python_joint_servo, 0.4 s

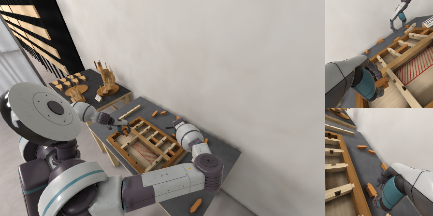R joints 108 36 -106 95 64 -38 34, 783 -29 886, 0 1 -100, 79 62 1, 34, tips 21 31 153, 34 85 154, 9 85 154. L joints 104 86 -110 139 32 -49 69, 493 307 895, 0 -6 -100, -99 12 -1, 19, tips 21 -37 153, 34 -76 155, 9 -78 154. Torso joints 481. Base. Camera 135 -567 1848, 53 57 -63, 69 -72 -6
right.servo_j([1.892, 0.630, -1.843, 1.654, 1.117, -0.671, 0.598])
right.gripper.move(0.034)
right.move_thumb(0.021, 0.031, 0.153)
right.move_index(0.034, 0.085, 0.154)
right.move_middle(0.009, 0.085, 0.154)
left.servo_j([1.810, 1.497, -1.912, 2.425, 0.566, -0.864, 1.199])
left.gripper.move(0.019)
left.move_thumb(0.021, -0.037, 0.153)
left.move_index(0.034, -0.076, 0.155)
left.move_middle(0.009, -0.078, 0.154)
torso.move(0.481)
base.move(0.000, 0.000, 0.000)

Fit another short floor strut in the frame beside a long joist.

right.servo_j([1.890, 0.730, -1.834, 1.633, 1.041, -0.715, 0.746])
right.move_thumb(0.021, 0.030, 0.153)
right.move_index(0.033, 0.085, 0.154)
left.servo_j([1.777, 1.246, -1.892, 2.482, 0.470, -1.090, 1.478])
left.gripper.move(0.004)
left.move_thumb(0.023, -0.049, 0.150)
left.move_index(0.033, -0.069, 0.153)
left.move_middle(0.009, -0.073, 0.153)
